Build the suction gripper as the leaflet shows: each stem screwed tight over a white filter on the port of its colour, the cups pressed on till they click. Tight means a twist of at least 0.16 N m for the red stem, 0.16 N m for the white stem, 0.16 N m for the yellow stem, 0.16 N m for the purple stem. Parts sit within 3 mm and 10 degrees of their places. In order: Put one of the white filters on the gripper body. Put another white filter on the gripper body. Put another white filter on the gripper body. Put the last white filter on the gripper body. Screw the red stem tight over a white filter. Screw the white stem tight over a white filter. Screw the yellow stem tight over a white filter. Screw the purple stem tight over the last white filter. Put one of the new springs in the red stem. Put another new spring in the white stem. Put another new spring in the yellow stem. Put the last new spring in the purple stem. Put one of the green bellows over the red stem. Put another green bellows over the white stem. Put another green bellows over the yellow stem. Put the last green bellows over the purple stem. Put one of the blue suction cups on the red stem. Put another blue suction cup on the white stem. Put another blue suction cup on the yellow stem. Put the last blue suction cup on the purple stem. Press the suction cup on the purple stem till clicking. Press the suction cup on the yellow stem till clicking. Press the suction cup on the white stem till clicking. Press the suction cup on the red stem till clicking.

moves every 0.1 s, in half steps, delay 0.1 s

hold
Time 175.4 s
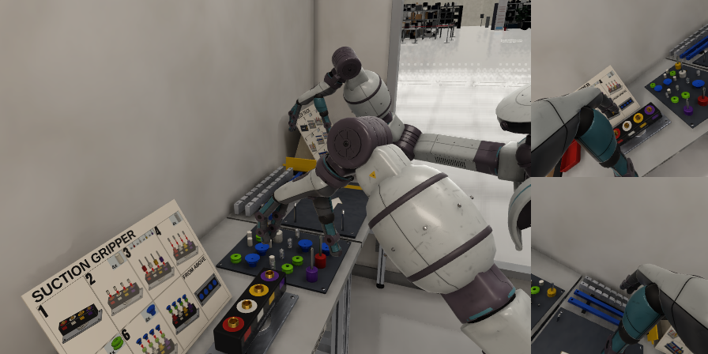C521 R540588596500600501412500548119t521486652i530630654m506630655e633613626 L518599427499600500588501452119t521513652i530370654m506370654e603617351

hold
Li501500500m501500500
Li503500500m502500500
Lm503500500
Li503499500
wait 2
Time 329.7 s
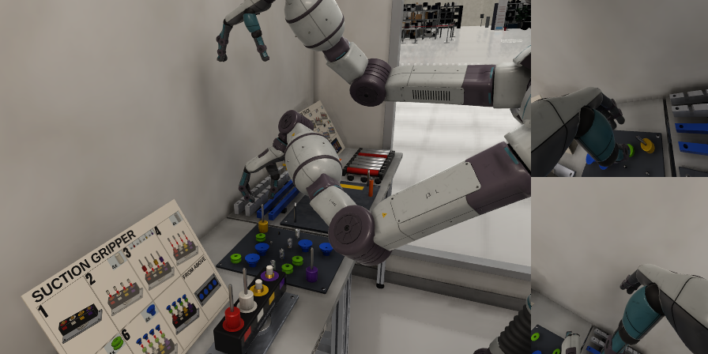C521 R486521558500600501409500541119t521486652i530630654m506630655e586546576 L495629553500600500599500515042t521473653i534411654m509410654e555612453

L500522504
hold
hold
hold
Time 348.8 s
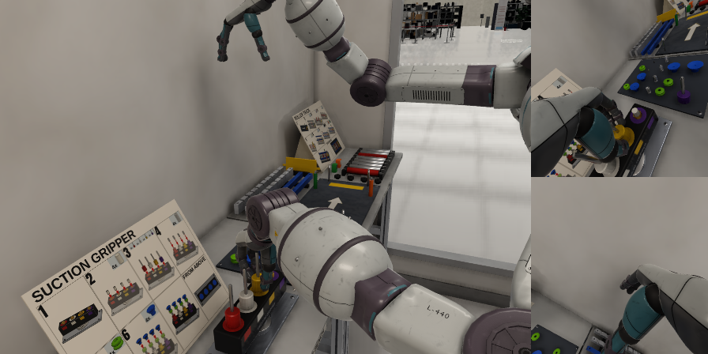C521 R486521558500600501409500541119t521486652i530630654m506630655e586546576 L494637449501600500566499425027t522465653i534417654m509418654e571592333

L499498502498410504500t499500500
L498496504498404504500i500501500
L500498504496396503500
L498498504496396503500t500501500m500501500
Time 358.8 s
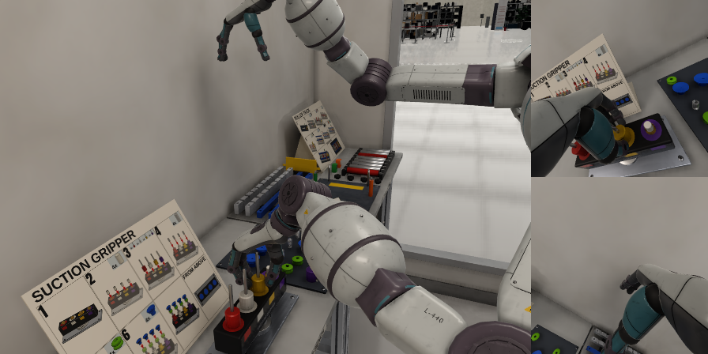C521 R486521557500600501409500541119t521486652i530630654m506630655e586546576 L494637449501600501599499488027t522466653i534418654m509419654e570603343

L498496504495436502500
L500496500495466502500t500501500i500499500m500504500
L500498500496486503500t501493498i499504499
Lt502481495i499509498m500508496
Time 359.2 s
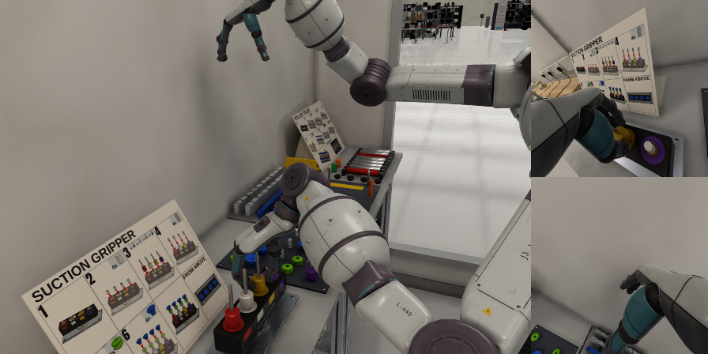C521 R486521558500600501409500541119t521486652i530630654m506630655e586546576 L494637450501600501594499535029t521467653i534416655m509420655e567614358

Lt503472491i498514496m500512494
L498498499500504500500t502480495i499508498m500509496
L497498501500520500500t502483496m499508497
L497500501500542500500t502480494i499509497m499509496
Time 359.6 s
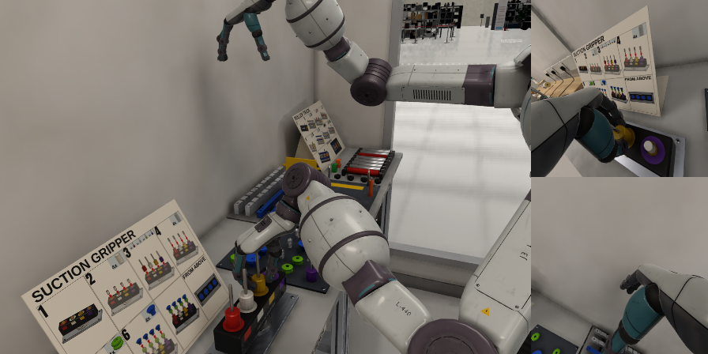C521 R486521557500600501409500540119t521486652i530630654m506630655e586546576 L495637449500600500593500536022t521464653i533419654m509422654e567614358

L498500499502574501500t503477493i499510497m499510496
L498500499502600501500t503474492i499511497m500511496
L498500499503608499500t503472491i498512497m500511495e520412401
L498500499504604500500t503473491e509404418
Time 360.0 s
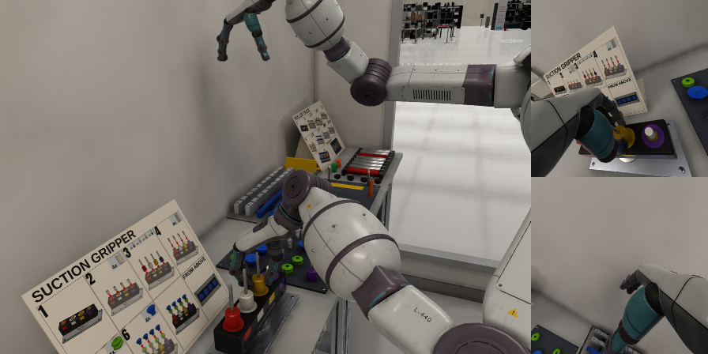C521 R486521557500600501409500540119t521486652i530630654m506630655e586546576 L494637449500600498599500488022t521463653i534420654m508423654e570604344

L498500499507594499500
L498500499505582498500
L500500500505576498500
L500500500504576500500
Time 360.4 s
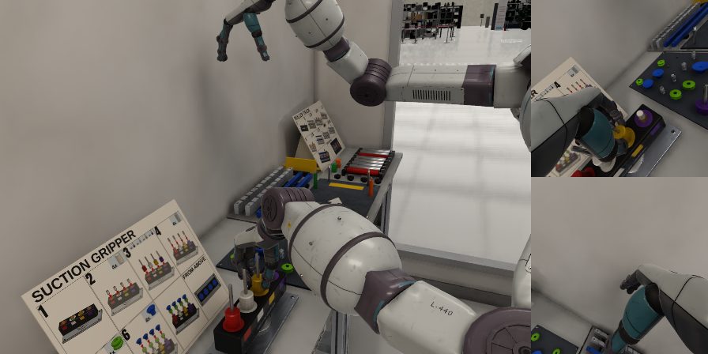C521 R486521557500600501409500541119t521486652i530630654m506630655e586546576 L494637449499600499569499427022t522463653i533419654m508423654e570589332

L502500501503576499500
L502500501501574498500t502479494i499511497m500510496
L502500501501572498500t501492498i499504499m500504499
L502500501501564498500t501500500i500499500m500501500
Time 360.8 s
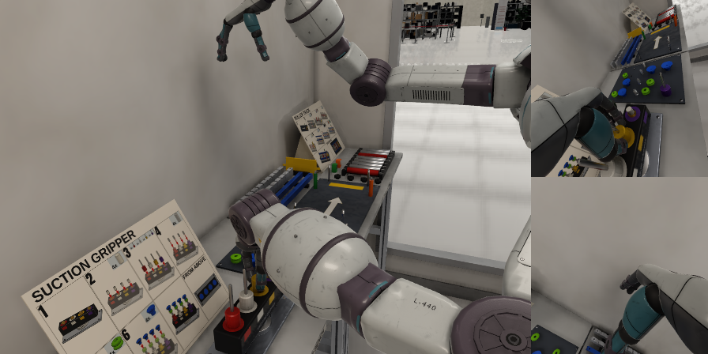C521 R486521557500600501409500541119t521486652i530630654m506630655e586546576 L494637449499600500521500402022t521462653i534419654m508422654e567587335

L502500501501522498500t500501500m500499500
L504500502498474499500i500499500
L503500499498442499500t500499500m500498500
L503500499500430500500t501501500i500498500m500498500
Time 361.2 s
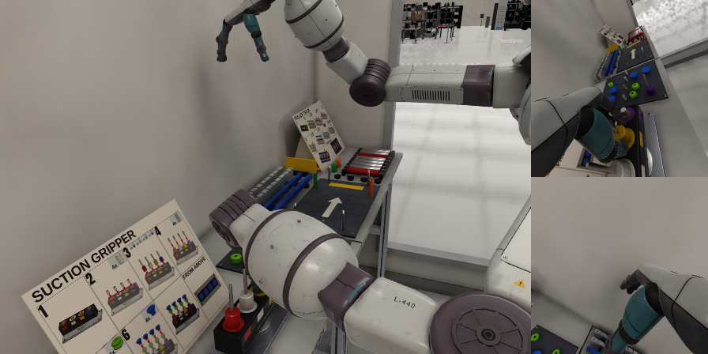C521 R486521558500600501409500540119t521486652i530630654m506630655e586546576 L494637449500600500509500400026t520466653i534417655m508420654e566588336

L501498498499424502500i500499500e529492468
L500498500499422502500m500499499
L500500500499422502500i500501500
L498498499499422502500m500501499
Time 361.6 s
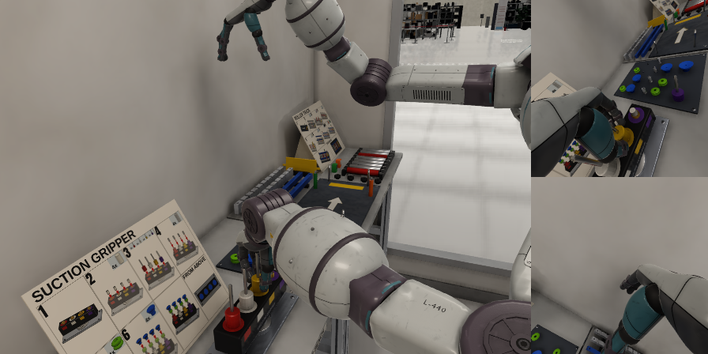C521 R486521558500600501409500541119t521486652i530630654m506630655e586546576 L494637449501600500553499415029t521466653i534416655m508418654e569587332

L499498502498418504500
L499498502498410504500m500501500
L499498502498400504500
L497496501498392504500
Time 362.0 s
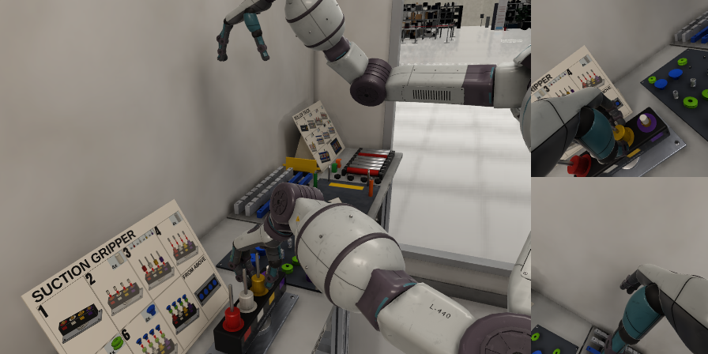C521 R486521557500600501409500541119t521486652i530630654m506630655e586546576 L495638449501600500591499459028t521466653i534417655m508418654e571595336

L498496504496402503500t500497500m501501501
L498496504495424502500t500496500m501503501
L497496501494450504500m501504501
L498498499496472503500t500501500m500502500
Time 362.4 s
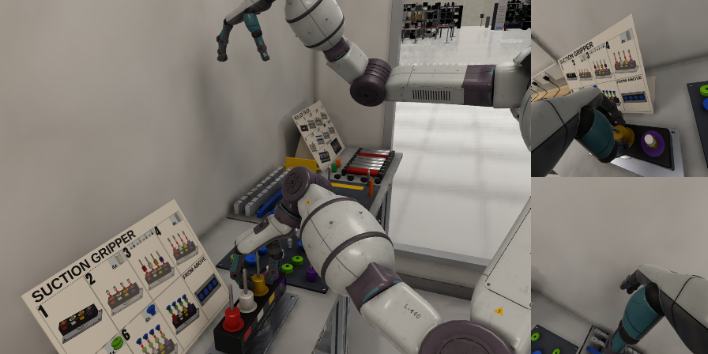C521 R486521558500600501409500541119t521486652i530630654m506630655e586546576 L494637450501600501596499529026t521465653i534417655m509420655e566612356

L498498499498498504500t502490498i499505499m499504498
L498498499499524502500t503479494i499510497m499509495
L498498499499554502500t504470490i498514496m499513494e510456438
L496498498502584501500
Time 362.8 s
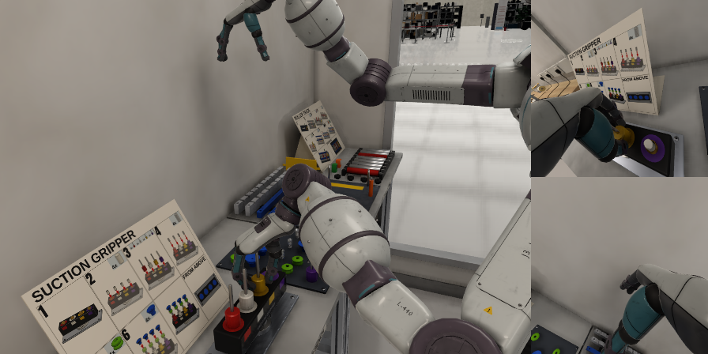C521 R486521558500600501409500540119t521486652i530630654m506630655e586546576 L494637450500600500596500528023t521464653i533419654m509421654e567611355

L496498498502604501500m500512495
L499498497504606500500
L498498499504600500500e508408428
L498498499506588501500t502473491
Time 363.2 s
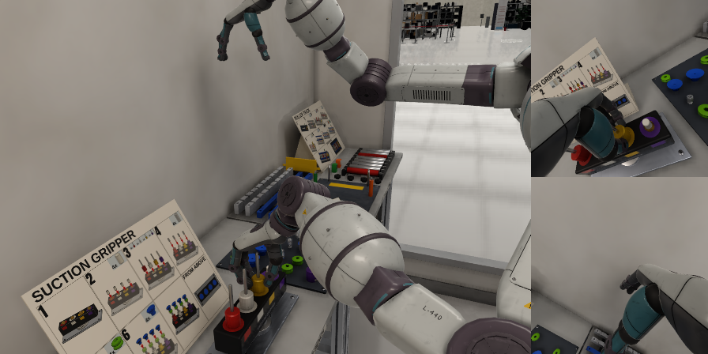C521 R486520557500600501409500540119t521486652i530630654m506630655e586546576 L494638449500600498592499461021t522462653i533420654m509422654e570596337

L498498499505580498500
L498498499505576498500
L500498500504574500500
L500498500503574499500
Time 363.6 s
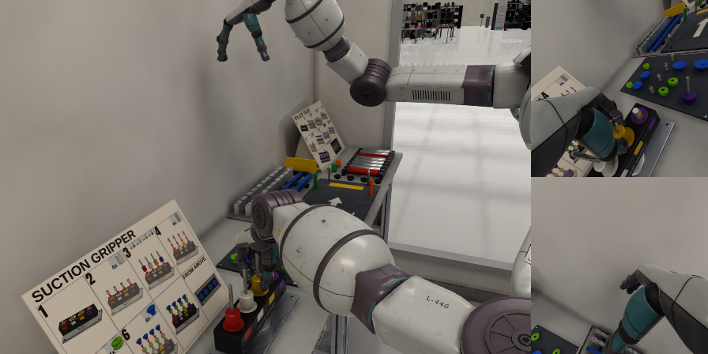C521 R486521558500600501409500541119t521486652i530630654m506630655e586546576 L494638449499600499553500415021t522462653i533419654m509421654e569585332

L501498503501574498500t500484495i499508498m499508497
L501498503501572498500t500498500i500502500m500502500
L502498501501550498500t500501500i500499500m501500500
L502498501501504498500m501499500
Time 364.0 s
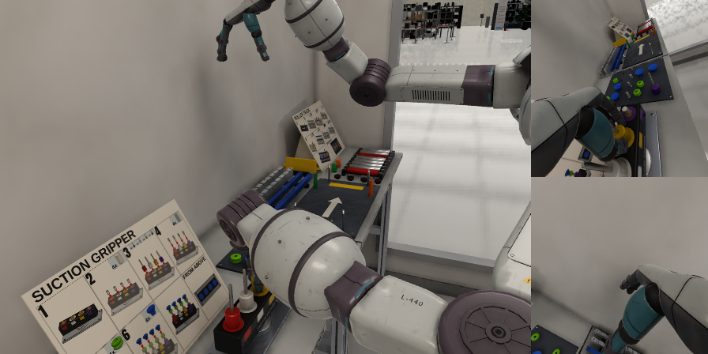C521 R486521557500600501409500541119t521486652i530630654m506630655e586546576 L494638449499600500503500400022t522463653i533419654m508421654e564587338

L503500499498458499500t500500499
L503500499497432501500i500499500m500499500
L503498499499422502500t501501500i500497500m499498500e536502468
L500500500500420500500t501501500m499499499e538526481
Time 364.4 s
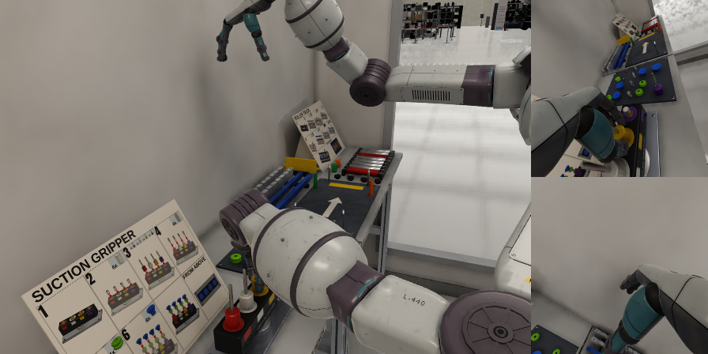C521 R486521558500600501409500540119t521486652i530630654m506630655e586546576 L494638449500600500521500402027t521465653i533418654m510419655e566586335

L500500500499420502500i500499500
L498500499499420502500i500501500
L499500502498416504500t500501500m500499500
L499498502498410504500i500502500
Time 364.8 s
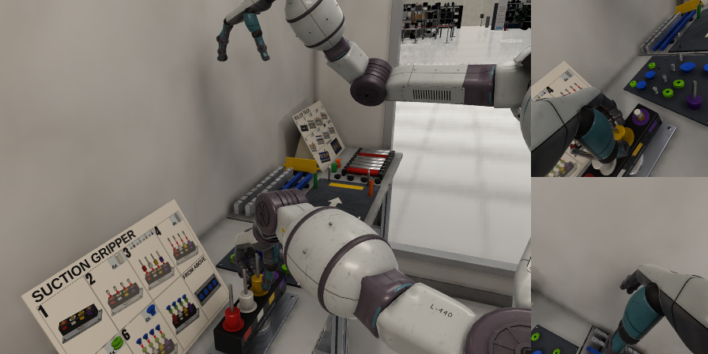C521 R486521558500600501409500541119t521486652i530630654m506630655e586546576 L494638449501600500571499429029t522466653i533416654m509418654e571590333

L501498503498404504500i500501500
L499498502496396503500t499501500i501500500
L499498502496396503500t499499500i500499500m500501500
L498496504496416503500t499496500m500504500
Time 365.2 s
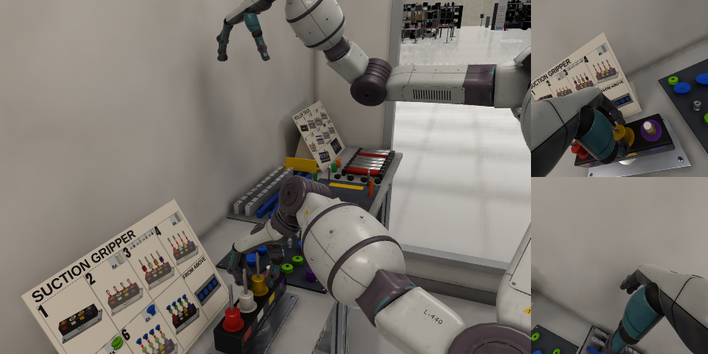C521 R486521557500600501409500541119t521486652i530630654m506630655e586546576 L494638449501600501600499500030t522467653i534417654m509417654e569608349

L498496504495442502500
L500496500495468502500t500501500m500504500
L498496499496490503500t501499500m501500500
L498500499497516501500t502488497i500506499m500505498
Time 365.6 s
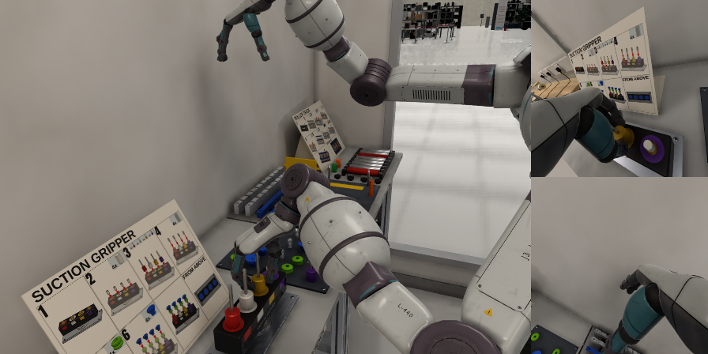C521 R486521558500600501409500541119t521486652i530630654m506630655e586546576 L494637450501600501594499534028t520466653i533416654m509420654e567614358

L498500499499544502500t503476493i499511497m500509496
L499500497502576501500t503471490i499513496m499512495
L497500496502600501500
L497500496504608500500e519410402
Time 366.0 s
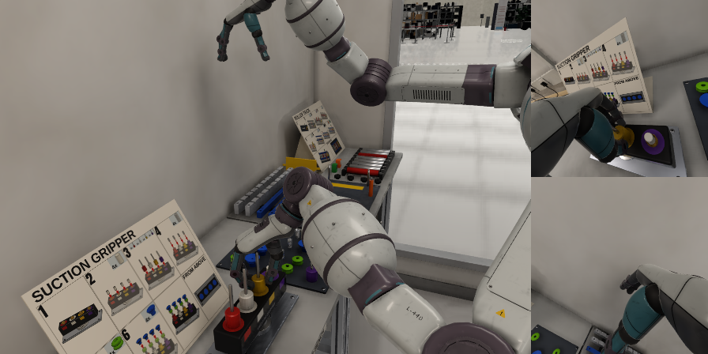C521 R486521558500600501409500540119t521486652i530630654m506630655e586546576 L495637450500600498600500496022t522463652i534420654m509421653e570605344

L498498499504604500500t502473491e507402419
L498498499504592500500i498511497m500512496
L498498499505580498500t502474492
L498498499505576498500
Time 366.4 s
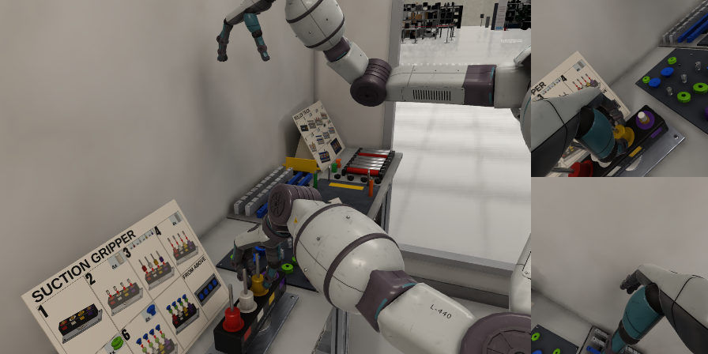C521 R486521557500600501409500541119t521486652i530630654m506630655e586546576 L494638449499600498573499431022t522462652i534419654m508421653e570589332

L497500501505576498500
L499500502503574499500
L499500502503574499500t501481494i498509498m500509497
L501500503501572498500t500493498i499503499m500503499
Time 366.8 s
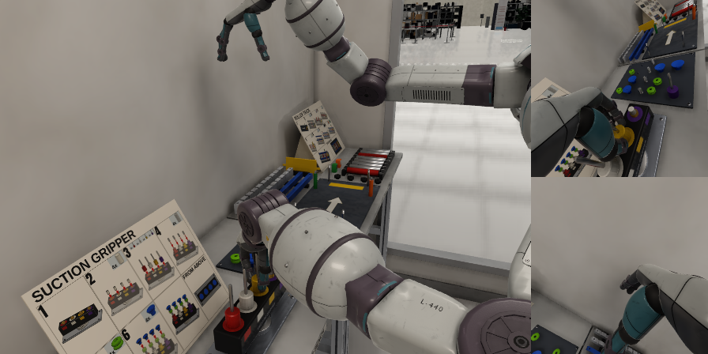C521 R486521557500600501409500541119t521486652i530630654m506630655e586546576 L494638449499600500526500404022t522462653i534419654m508421654e567588335

L501500503501562498500t500501500i500499500m500499500
L502500501501518498500
L502500501499470497500i500499500m500499500
L503500499498440499500t500499500i500498500m500499500
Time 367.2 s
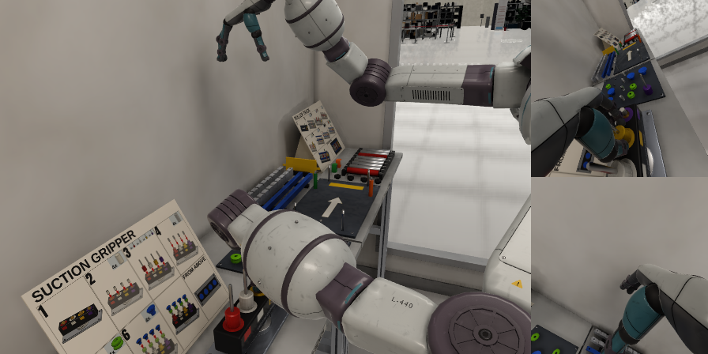C521 R486521558500600501409500541119t521486652i530630654m506630655e586546576 L494638449499600501500501400026t522465653i534418654m508420654e565589338

L503498499500428500500m500498500
L500498500500424500500e528494469
L499500502499424502500i500501500
L499500502499424502500i500502500
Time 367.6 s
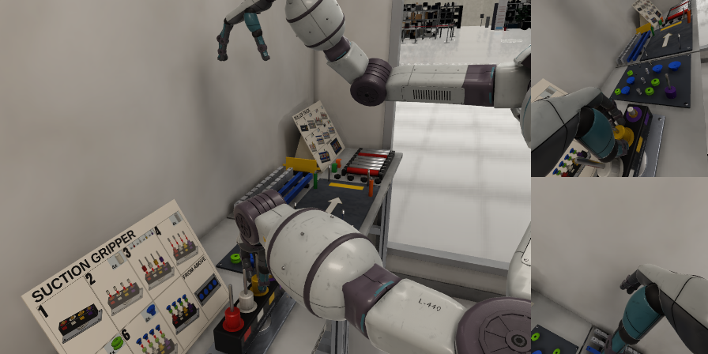C521 R486521557500600501409500541119t521486652i530630654m506630655e586546576 L494638449501600500548500412028t522465653i534416654m508417654e570588332

L499498502499422502500t501500499i500503500
L500498500499416502500
L502500501498408504500i500501500
L499498502496400503500
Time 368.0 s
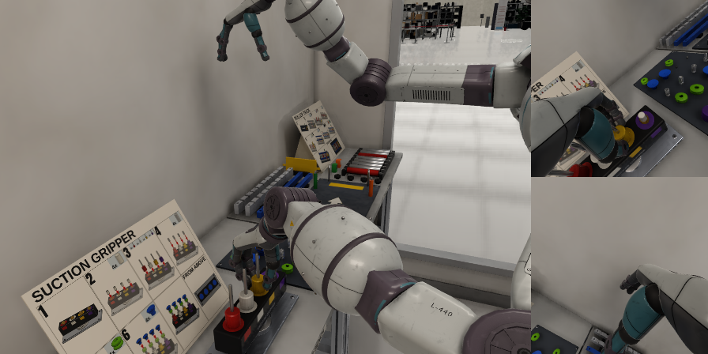C521 R486521557500600501409500541119t521486652i530630654m506630655e586546576 L494638449501600501589499454028t522466652i534418654m508417654e571595336

L498498504496392503500t500502500i500499500m501500500
L498498504496402503500t499503501m501503500
L498498504496422503500m500504500
L499496502495450502500i500499500m500505500
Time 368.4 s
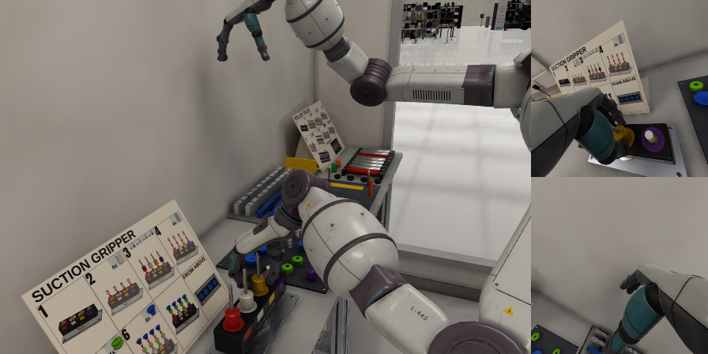C521 R486521558500600501409500541119t521486652i530630654m506630655e586546576 L494638449501600502599499515029t522467652i534417654m509418654e568608350

Lt500501500m500505500
Lt500494499i499502500m500502499
Lt501483496i499507499m499507497
Lt502474493i498511497m499511495
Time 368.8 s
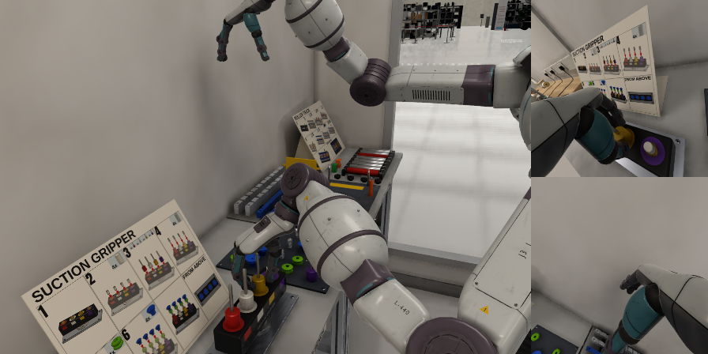C521 R486521558500600501409500541119t521486652i530630654m506630655e586546576 L494637450500600500593500536028t522468653i534417654m509421655e566613358

L500500500499510502500t501484496i499506499m499508497
L498498499500528500500t501483495i499507498m500509496
L497500496500558500500t502481495i499508498m500511496
L497500496503588499500t502478493i499510497m500512495
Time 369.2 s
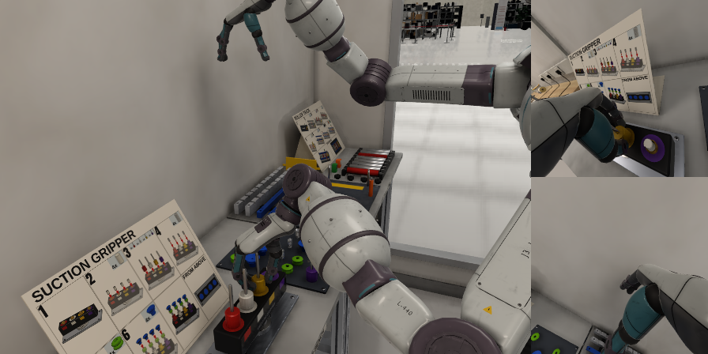C521 R486521558500600501409500541119t521486652i530630654m506630655e586546576 L494637450500600499597500523022t522464653i533420654m509422654e567609351

L499500497503604499500t502475492i499510497m499513495e524412396
L499500497504606500500t501474491i499511497
L499500497504600500500e508408430
L500500500505588498500
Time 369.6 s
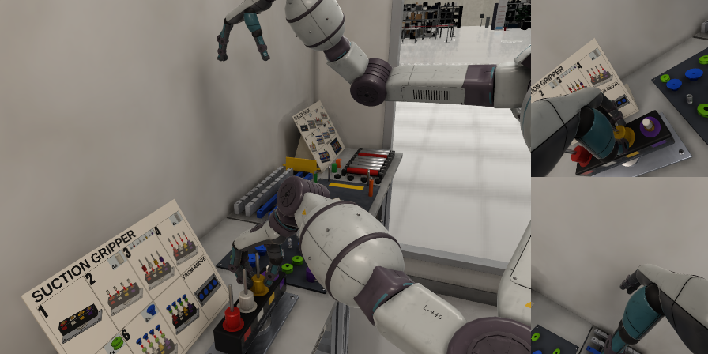C521 R486521557500600501409500540119t521486652i530630654m506630655e586546576 L494638449499600498588499452021t523463652i534420654m508423654e570591334

L500500500505578498500
L500500500505576498500
L501500498504576497500
L500500500504576497500t499475491i498512496
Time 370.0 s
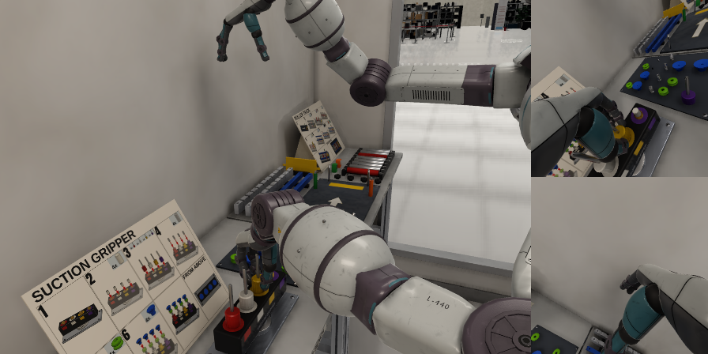C521 R486521558500600501409500541119t521486652i530630654m506630655e586546576 L494638449499600499552500415021t523463652i534420654m508422654e569585332

L500500500503574499500t499486496i499507498m500508497
L502500501501570498500t500499500i500501500m500501500
L502500501501546498500t501501500i500499500m500500499
L503500499499498497500m500500499
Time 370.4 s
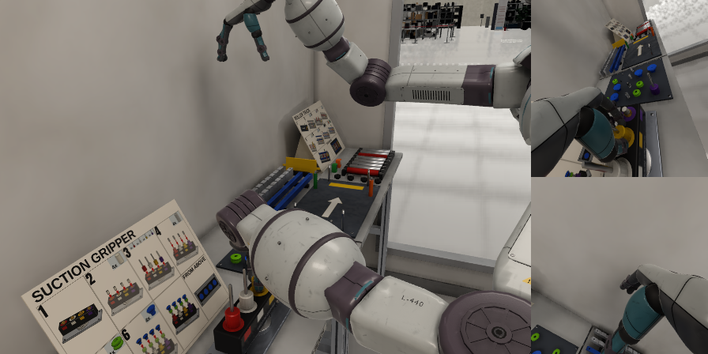C521 R486521558500600501409500541119t521486652i530630654m506630655e586546576 L494638449499600501502501400022t522463652i534420654m508422655e564588338

L503500499498454499500t500500499i500499500m500499500
L503498499497430501500i500499500m500499500
L503498499499422502500t500501500i500498500m500499500e535506470
L500500500500420500500i500498500e535528484
